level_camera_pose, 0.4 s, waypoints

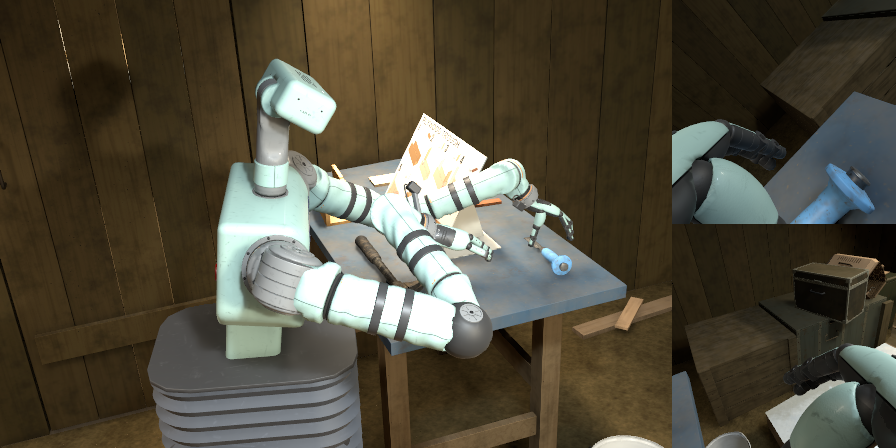R 202 730 1406, 35 67 65, 84 8 -53, 81, tips 13 -10 103, 18 89 104, 3 90 105. L 456 890 1725, 6 99 -12, -99 4 -16, 81, tips 13 10 103, 20 -89 104, 5 -89 105. Base. Camera 973, -3 42 91, 100 8 0
R550683602535567565584508447081t500500500i500500500m500500500 L614723681506599488401504484081t500500500i500500500m500500500 B500500500

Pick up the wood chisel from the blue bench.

R551683601535567565584508447081 L613725683502599489401500483081 B500499500
